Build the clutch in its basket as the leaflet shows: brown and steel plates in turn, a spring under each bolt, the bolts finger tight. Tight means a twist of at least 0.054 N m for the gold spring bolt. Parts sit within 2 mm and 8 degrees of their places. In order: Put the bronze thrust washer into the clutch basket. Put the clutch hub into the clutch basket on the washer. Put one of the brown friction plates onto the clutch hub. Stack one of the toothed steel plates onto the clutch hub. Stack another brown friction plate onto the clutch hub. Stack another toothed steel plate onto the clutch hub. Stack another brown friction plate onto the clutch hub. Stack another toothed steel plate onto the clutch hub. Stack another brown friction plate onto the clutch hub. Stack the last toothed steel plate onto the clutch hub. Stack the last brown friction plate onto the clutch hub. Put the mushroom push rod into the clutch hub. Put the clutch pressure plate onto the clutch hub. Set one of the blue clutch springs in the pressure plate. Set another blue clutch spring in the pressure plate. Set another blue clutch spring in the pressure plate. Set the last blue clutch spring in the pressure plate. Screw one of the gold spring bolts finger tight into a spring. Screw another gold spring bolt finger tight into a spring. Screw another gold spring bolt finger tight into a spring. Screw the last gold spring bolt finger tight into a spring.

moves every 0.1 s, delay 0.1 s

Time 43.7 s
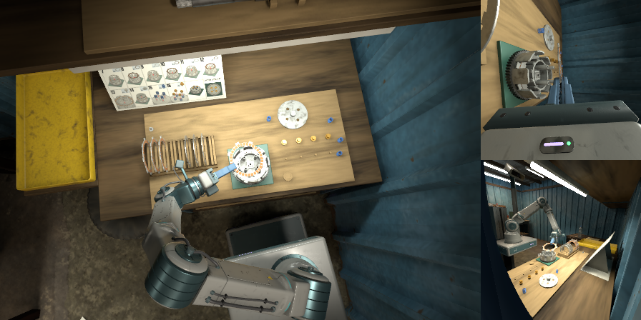C579 R496747295583524550523403508002e467657227

R505508498
R502503499500500499500
hold
hold
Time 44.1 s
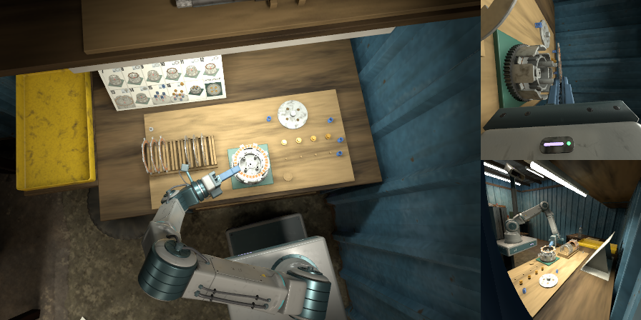C579 R498751294585515550513401507002e463665228

R501508500
R501516500
R501518500500500499500
R500514500
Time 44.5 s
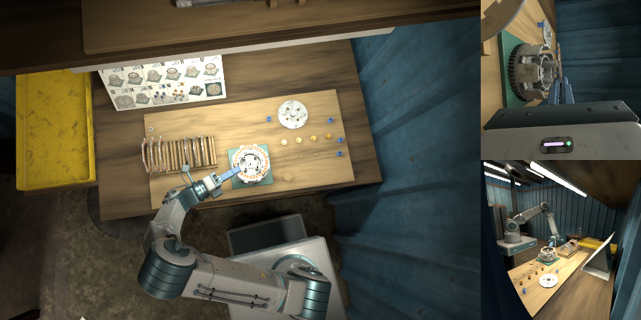C579 R499754294585515550513401507002e461667229

R501508500
hold
hold
hold
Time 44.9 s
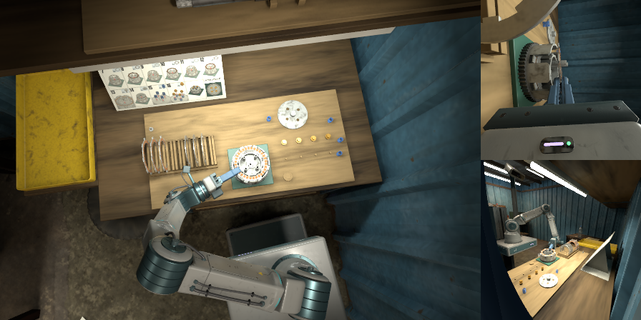C579 R499758294585514550513401507002e459671230

R500500500500500500510
hold
hold
hold
R495499496
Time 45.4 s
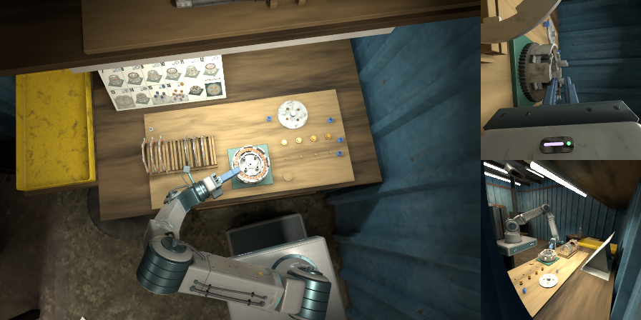C579 R499758294585514550513401507012e459671230

R485497491
R480496490498501504500
R481497494496503511500
R487497501495504516500
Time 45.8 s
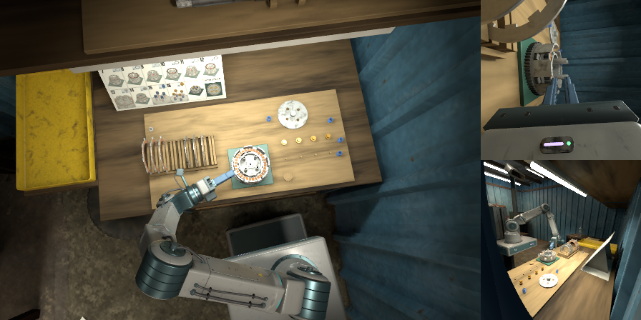C579 R492757291585522548520402510012e461667228

R490496506494504518500
R491495508494504518500
R492495510494505518500
R493496511494505518500
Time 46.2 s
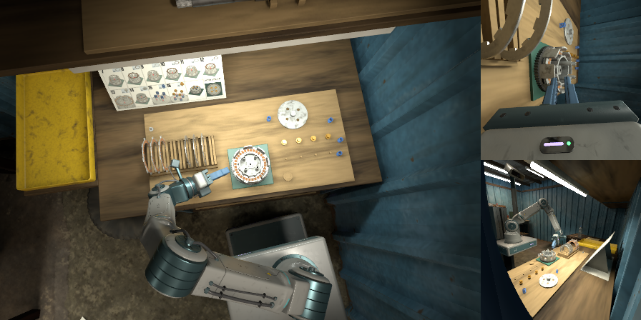C579 R488756293580544541542410515012e468658231

R493496512494504518500
R493495512494504518500
R494495512493504518500
R494495512493504518500
